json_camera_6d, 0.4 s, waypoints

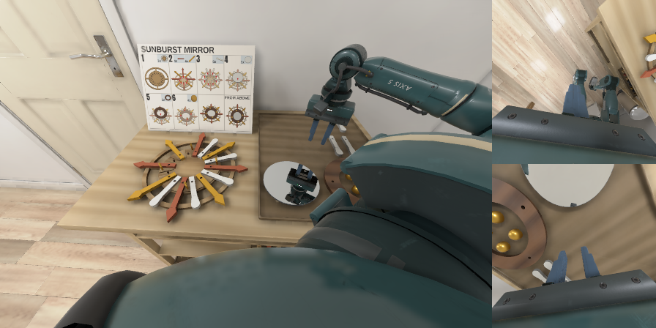R 225 -81 514, -1 70 72, -88 -35 33, 28. L -377 141 156, 2 70 71, 81 -43 40, 0. Base. Head -37 46. Camera 1186, 0 -70 -72
{"right": {"position": [0.225, -0.081, 0.514], "rotation": [-0.476, 0.629, -0.615, -0.879, -0.347, 0.326], "gripper": 0.028}, "left": {"position": [-0.377, 0.141, 0.156], "rotation": [-0.585, -0.571, 0.576, 0.811, -0.429, 0.398], "gripper": 0.000}, "base": [0.000, 0.000, 0.000], "head": [-0.650, 0.799]}

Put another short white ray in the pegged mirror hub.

{"right": {"position": [0.306, -0.086, 0.551], "rotation": [-0.077, 0.717, -0.693, -0.997, -0.059, 0.049], "gripper": 0.028}, "left": {"position": [-0.377, 0.141, 0.156], "rotation": [-0.585, -0.571, 0.576, 0.811, -0.428, 0.399], "gripper": 0.000}, "base": [0.000, 0.000, 0.000], "head": [-0.650, 0.799]}
